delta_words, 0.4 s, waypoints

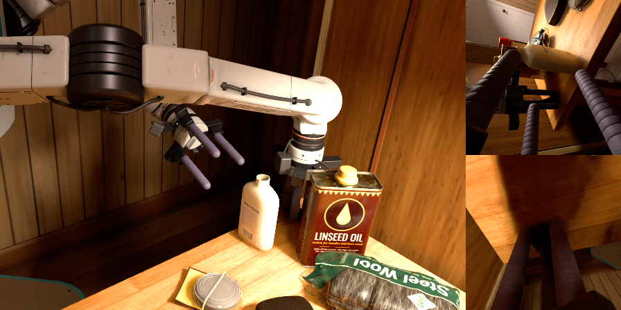R 176 535 816, 0 100 0, -28 0 -96, 29. L 13 439 813, 60 26 -76, -53 84 -13, 81. Camera 552, 4 45 89, 100 -9 0

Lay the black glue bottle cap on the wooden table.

R down 3 tipaway 0 close 6 L near 1
